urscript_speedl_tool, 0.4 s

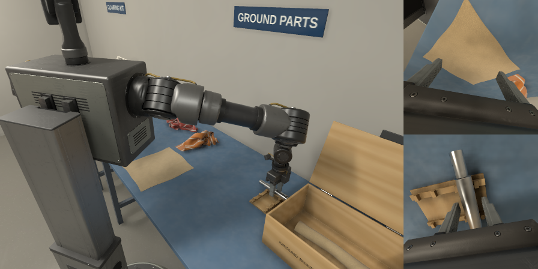R 321 768 831, 0 100 0, 79 0 61, 44. L -367 674 1089, 40 91 -14, 35 0 94, 110. Base. Camera 803, -1 49 87, 100 1 0

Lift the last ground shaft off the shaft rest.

speedl(in_tool([-0.001, 0.000, 0.001, 0.00, 0.00, 0.00]), a=5) # right
rq_move(246) # right
speedl(in_tool([0.000, 0.000, 0.000, 0.00, 0.00, 0.00]), a=5) # left
rq_move(0) # left
set_base([0.000, 0.000, 0.000])
